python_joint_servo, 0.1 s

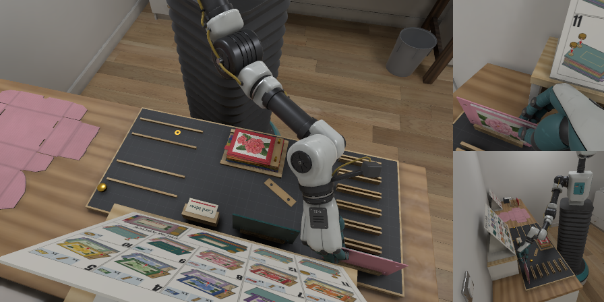R joints 42 9 46 -16 -44 73, 698 -363 98, 45 23 -87, 51 -86 4, 0, tips 15 40 125, 24 55 126, 6 55 126, -10 40 60, -21 39 54. Torso joints 428. Base. Camera 648 -627 725, -40 35 -85, 69 73 -3
arm.servo_j([0.727, 0.150, 0.802, -0.280, -0.764, 1.275])
arm.gripper.move(0.000)
arm.move_thumb(0.015, 0.040, 0.125)
arm.move_index(0.024, 0.055, 0.126)
arm.move_middle(0.006, 0.055, 0.126)
arm.move_ring(-0.010, 0.040, 0.060)
arm.move_little(-0.021, 0.039, 0.054)
torso.move(0.428)
base.move(0.000, 0.000, 0.000)

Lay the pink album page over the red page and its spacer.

arm.servo_j([0.728, 0.153, 0.804, -0.276, -0.766, 1.272])
arm.move_thumb(0.016, 0.053, 0.120)
arm.move_index(0.023, 0.049, 0.124)
arm.move_middle(0.006, 0.050, 0.123)
arm.move_ring(-0.010, 0.041, 0.057)
arm.move_little(-0.021, 0.040, 0.052)
